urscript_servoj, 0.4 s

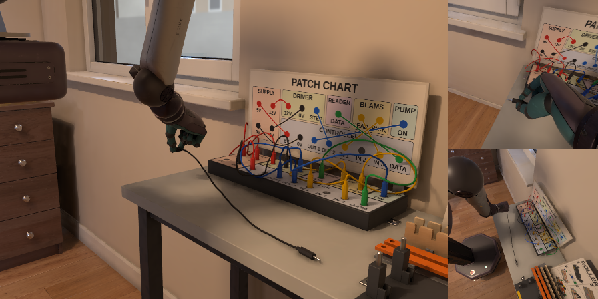R joints 25 66 22 124 -26 -46 12, 468 106 88, 10 50 -86, 99 -1 11, 0, tips 16 36 125, 16 57 126, 7 44 66, -10 41 58, -21 41 53. Torso joints 778. Base. Camera -98 -701 332, 64 73 -25, 75 -66 1
servoj([0.4383, 1.1581, 0.3785, 2.1574, -0.4539, -0.8109, 0.2026])
rq_move(255)
set_thumb([0.016, 0.036, 0.125])
set_index([0.016, 0.057, 0.126])
set_middle([0.007, 0.044, 0.066])
set_ring([-0.010, 0.041, 0.058])
set_little([-0.021, 0.041, 0.053])
set_torso([0.778])
set_base([0.000, 0.000, 0.0000])

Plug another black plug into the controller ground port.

servoj([0.5418, 1.3001, 0.4379, 1.8898, -0.7615, -0.7562, 0.3400])
set_thumb([0.016, 0.042, 0.123])
set_index([0.016, 0.051, 0.124])
set_middle([0.006, 0.044, 0.066])
set_ring([-0.010, 0.042, 0.058])
set_base([0.000, 0.000, -0.0001])
